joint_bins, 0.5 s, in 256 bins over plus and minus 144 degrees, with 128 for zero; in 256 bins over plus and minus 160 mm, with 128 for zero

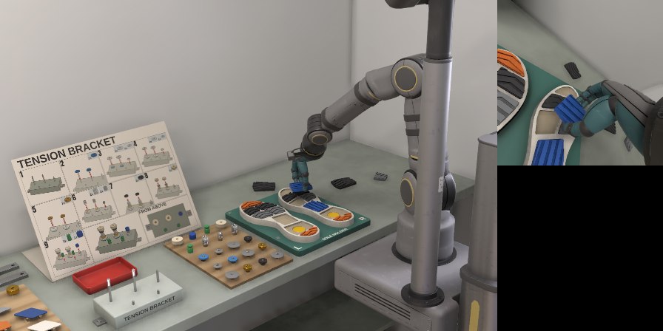R joints 24 5 33 126 -50 26 72, 467 15 74, -2 1 -100, 92 -38 -2, 42, tips 13 12 104, 18 67 105, 3 66 105. Torso joints 510. Base. Camera -843 1229 844, 73 -57 -37, -63 -78 -4

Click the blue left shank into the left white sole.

111 141 130 114 134 163 166 86 128 128 128 128 128 128 128 128 128 128 128 128 128
